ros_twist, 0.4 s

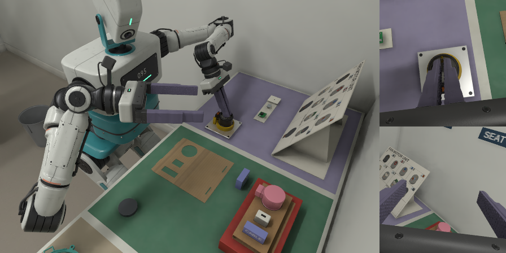R 444 -173 1166, 85 52 -7, 52 -83 19, 128. L 420 163 879, 46 -6 -89, -12 -99 0, 6. Base. Camera 660 -604 1531, -35 65 -68, 88 48 1

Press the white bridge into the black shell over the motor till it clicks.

right_twist: {linear: {x: 0.000, y: 0.000, z: 0.000}, angular: {x: 0.00, y: 0.00, z: 0.00}}
right_gripper: {position: 0.128}
left_twist: {linear: {x: 0.000, y: -0.001, z: -0.022}, angular: {x: 0.00, y: 0.00, z: 0.00}}
left_gripper: {position: 0.008}
cmd_vel: {linear: {x: 0.000, y: 0.000}, angular: {z: 0.000}}
